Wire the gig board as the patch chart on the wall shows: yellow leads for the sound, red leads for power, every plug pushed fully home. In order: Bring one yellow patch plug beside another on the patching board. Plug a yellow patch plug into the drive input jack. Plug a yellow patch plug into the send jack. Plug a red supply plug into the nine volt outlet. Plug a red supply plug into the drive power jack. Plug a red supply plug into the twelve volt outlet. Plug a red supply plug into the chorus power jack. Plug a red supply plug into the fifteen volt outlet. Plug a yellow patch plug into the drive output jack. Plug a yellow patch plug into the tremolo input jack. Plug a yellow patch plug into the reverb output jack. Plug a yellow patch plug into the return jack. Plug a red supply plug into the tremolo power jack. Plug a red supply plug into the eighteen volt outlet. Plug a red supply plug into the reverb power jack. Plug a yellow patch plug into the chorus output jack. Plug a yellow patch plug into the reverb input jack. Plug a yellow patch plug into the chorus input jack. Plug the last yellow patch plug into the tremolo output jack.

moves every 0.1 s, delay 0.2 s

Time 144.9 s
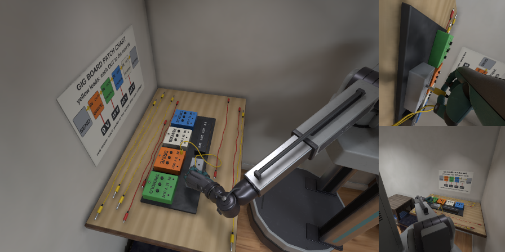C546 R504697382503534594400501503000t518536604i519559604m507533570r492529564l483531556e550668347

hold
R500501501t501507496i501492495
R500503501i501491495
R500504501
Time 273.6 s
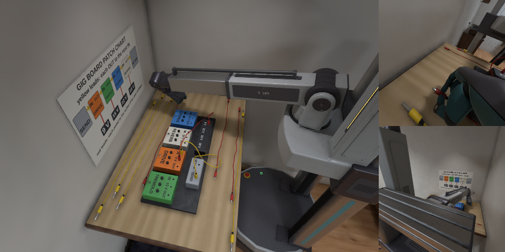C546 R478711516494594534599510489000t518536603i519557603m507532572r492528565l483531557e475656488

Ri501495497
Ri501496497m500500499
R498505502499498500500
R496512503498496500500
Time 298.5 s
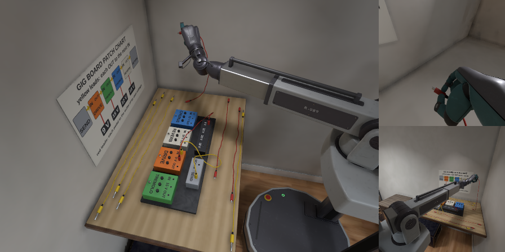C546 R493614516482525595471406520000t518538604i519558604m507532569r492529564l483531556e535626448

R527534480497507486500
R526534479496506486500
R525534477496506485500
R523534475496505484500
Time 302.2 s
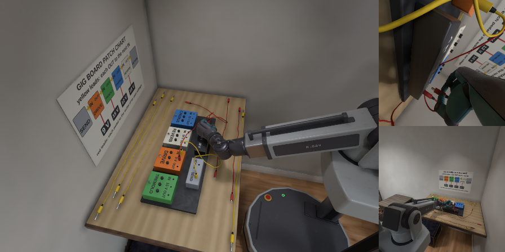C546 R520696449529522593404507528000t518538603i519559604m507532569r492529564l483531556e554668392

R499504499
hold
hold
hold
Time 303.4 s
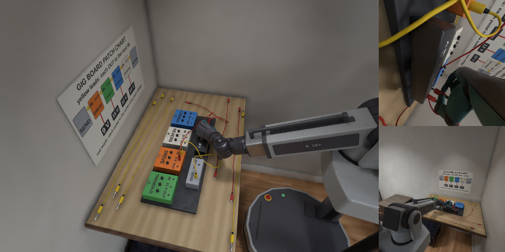C546 R520699448528532591404506528000t518538604i519557603m507532569r492529564l483531556e554667392

hold
R499502501
R499502501
R500502501
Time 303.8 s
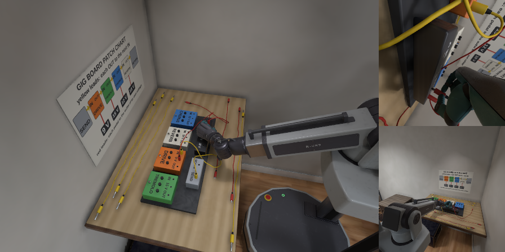C546 R520700448528532591404506528000t518538604i519557603m507532569r492529564l483531556e554668392

R500502501
R500502501t501506497i501495498
R499502501t501508496i501494497
R499500501
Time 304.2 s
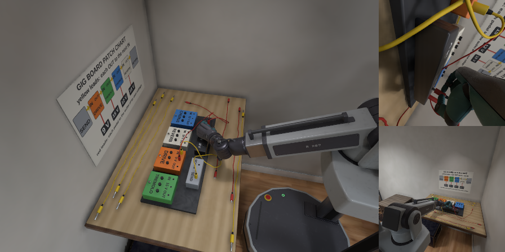C546 R520701448528532591404506528000t517538604i519557603m507532569r492529564l483531556e554668392

hold
Rt501508495
R500500501
hold
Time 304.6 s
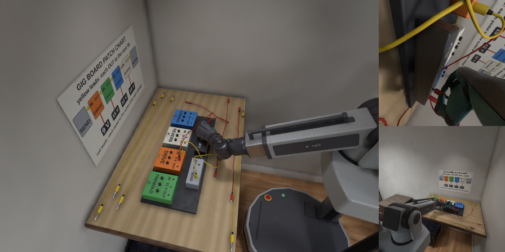C546 R520701448528532590404506528000t517538604i519557603m507532569r492529564l483531556e554668392

R500501501i501493496
R500502501t501509495i502492496
R499504501t501509494
R499505501t502511493i502490494
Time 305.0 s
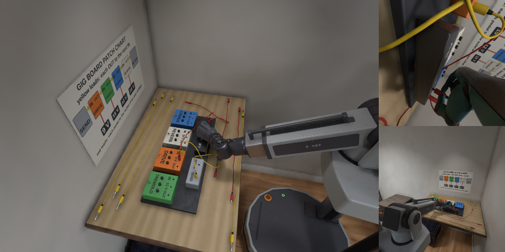C546 R520701448528532591404506528000t517538604i519557603m507532569r492529564l483531556e554668392

R500505501t502513492i501489493
R500506501t503515490i502487491
R500507502t503517489i502486490
R500507502t504518487i502484488
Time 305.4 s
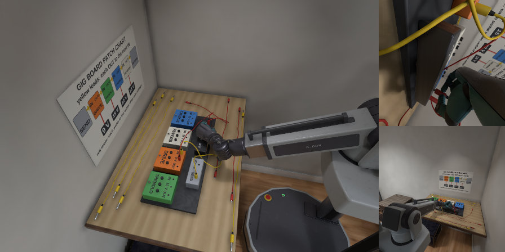C546 R520702448528532591404505528000t516538604i521557603m507532569r492529564l483531556e554669392

R500507502t505519486
R500507501
R500507501
R499507502
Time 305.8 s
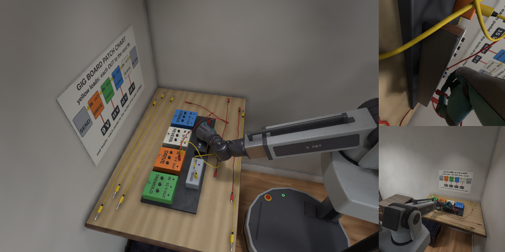C546 R520703448528532591404505528000t515538604i519557603m507532569r492529564l483531556e554671392

R499508502
hold
hold
hold
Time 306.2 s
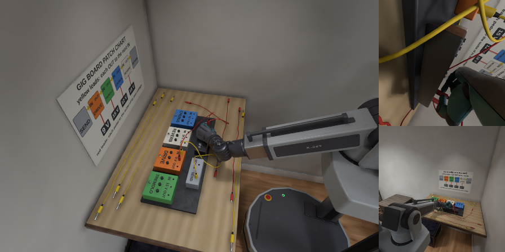C546 R520704448528532591404505528000t514538604i519557603m507532569r492529564l483531556e554671392

R500503501
R500500501
R500499502
hold
hold
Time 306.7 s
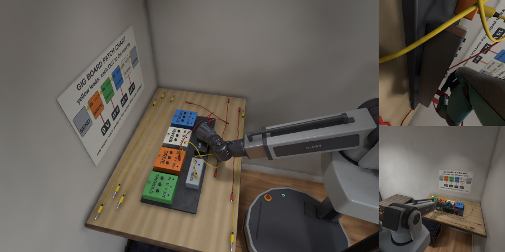C546 R520704448528532590404505528000t515538604i519557603m507532569r492529564l483531556e554671392

R499501501t504515490i503487491
Rt503510494i501491495r500500498l500500499
Rt502506497i501495498r500500499
Rt501501500i501499500r500500499l501500500
Rt501500500i500501500r500500501l500500501
Rt500499500
R500501502t500499500i500501500
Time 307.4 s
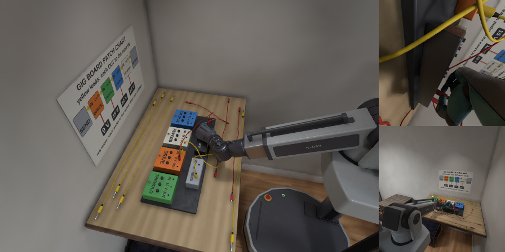C546 R520704448528532591404506528000t515537604i520557603m507532569r492528563l483531556e554671392

Rt500499500i500502501
Rt500496500i500505501
Rt500492499i498510502m500501507r499501505l501499505
Rt502491500m500502509r499501506l501499507
Rt502495500i499504501m500502509l500500506
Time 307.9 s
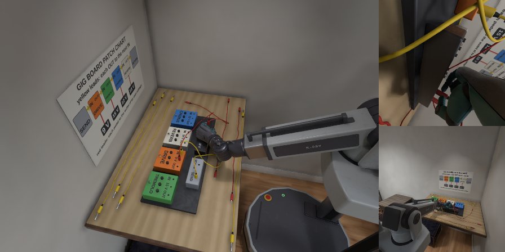C546 R520704448528532590404506528000t515533604i519563604m507533571r492529565l483531557e554671392

Rt502499500m500503509r500502508l500501505
Ri500499500m500501504l500502508
Rm500501503r500502506
Rm499501503l500501505
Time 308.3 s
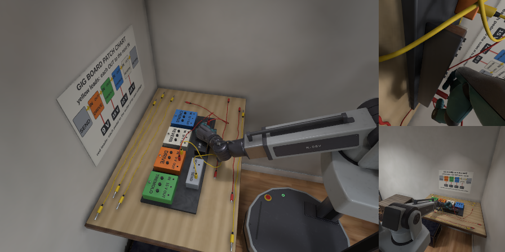C546 R520704448528532590404506528008t517528604i518567605m507535582r492531575l483531565e554671392

hold
hold
R497497493499499501500m500500502l500501501
R495493486499497502500
R495487486497498505500m500500502
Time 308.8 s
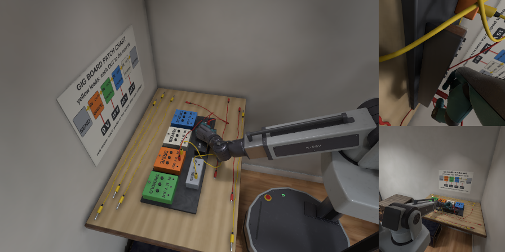C546 R520704448528532590404506528008t517529604i518567605m506536585r492532578l482532570e554670392

R495483489495500508500
R496482491494501510500
R496482493494502510500
R497481500495503510500
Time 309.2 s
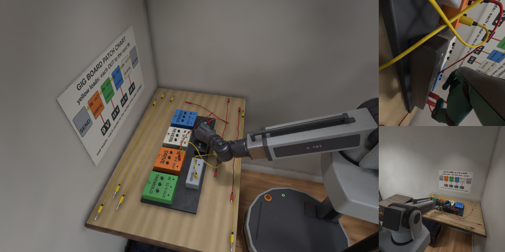C546 R518698442524539589404499526008t517529604i518567605m506536587r492532578l482532570e555664388

R499480506495504510500
R500480510495505510500
R501480511494505511500
R501482512495505510500
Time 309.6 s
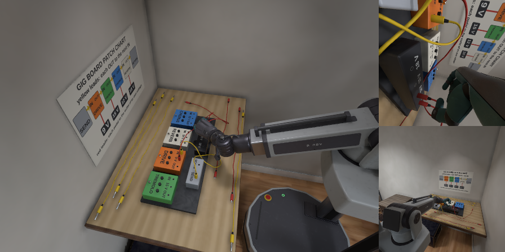C546 R517690442521549584406487532008t517529604i518567605m506536587r492532578l482532570e556656390

R501483514495506510500
R502484516495506510500
R502484516495506510500
R502485517495506510500
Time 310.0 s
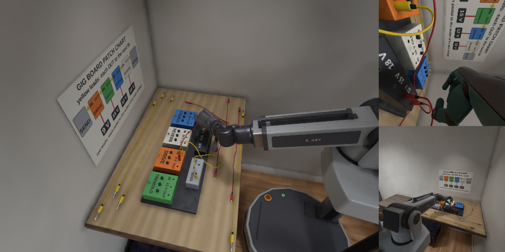C546 R517683447520559578412476541008t517529604i518567605m506536587r492532578l482532570e557648394

R502486519495506510500
R503488520495507510500
R503488520496507509500
R503489521496507509500
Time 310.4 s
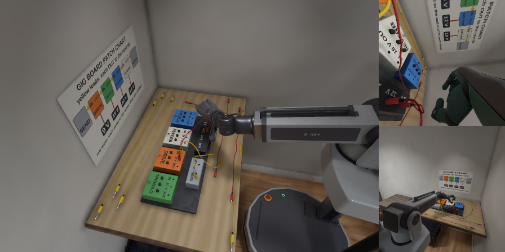C546 R518677454517568571420467551008t517529604i518567605m506536587r492532578l482532570e557642401

R503490522495507510500
R503492523495507510500
R503492524495507510500
R504493525495508510500
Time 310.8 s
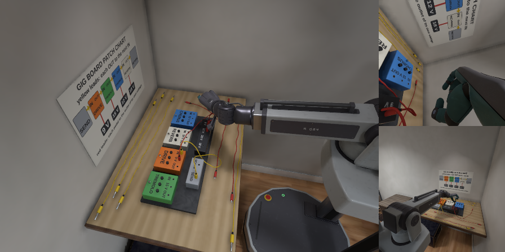C546 R519673462514576564431461561008t517529604i518567605m506536587r492532578l482532570e557638408

R504495526495508510500
R503495526495508510500
R504495527495508510500
R505496531496509509500
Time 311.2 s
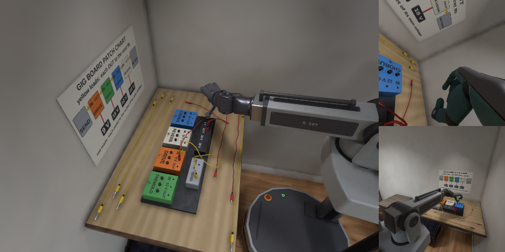C546 R521670472509582556445457572008t517529604i518567605m506536587r492532578l482532570e557635417

R505498533497509507500
R502499522498505504500
R500499509
hold
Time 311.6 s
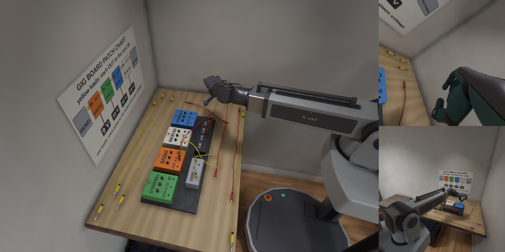C546 R523669485506586550460456580008t517529604i518567605m506536587r492532578l482532570e556633427

R500500500
hold
B506507500
B515518500
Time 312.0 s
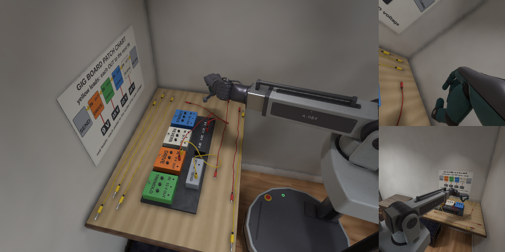C546 R523669485506587550460456581008t517529604i518567605m506536587r492532578l482532570e556633427

B525529500
B532537500
B536542501
B536542501
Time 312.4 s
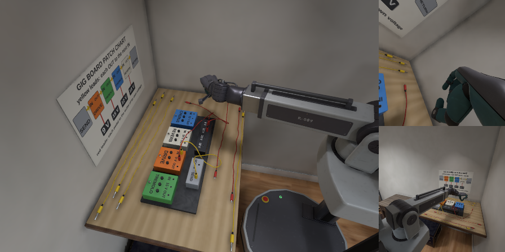C546 R513669480505587550460456580008t517529604i518567605m506536587r492532578l482532570e543633420

B532538500
B525530500
B516519500
hold
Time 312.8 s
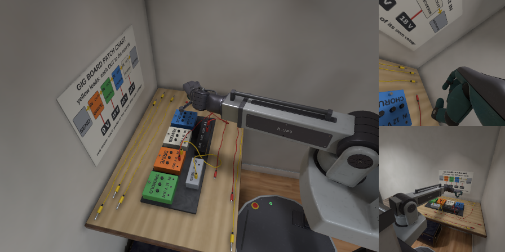C546 R494669468506586550460456580008t517529604i518567605m506536587r492532578l482532570e526633409

hold
hold
hold
hold
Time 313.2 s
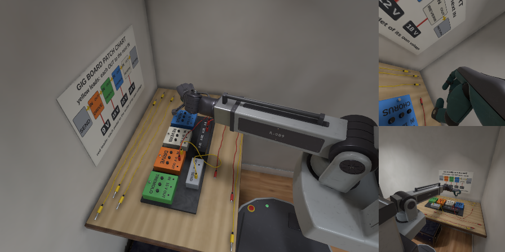C546 R491669466506587550460456580008t517529604i518567605m506536587r492532578l482532570e524633408

hold
hold
R501511514497504502500
R502521527495507504500
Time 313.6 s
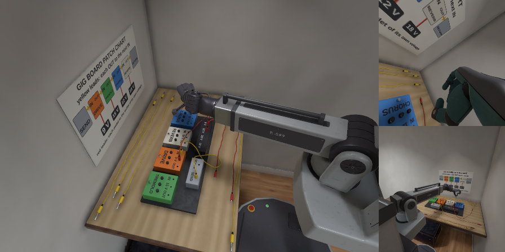C546 R490669466506586550460456580008t517529604i518567605m506536587r492532578l482532570e524633408

R503523530494508506500
R503519524494508507500
R504517521494508507500
R503517521494507507500
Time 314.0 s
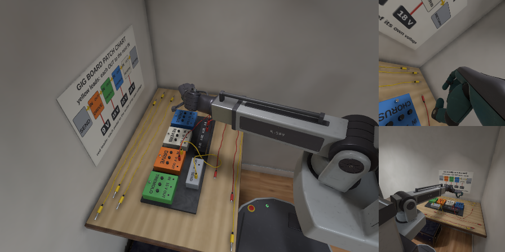C546 R491676475504590543470460587008t517529604i518567605m506536587r492532578l482532570e521638418

R503517521494507507500
R503517520495508507500
R503517520495508507500
R503517520495508508500
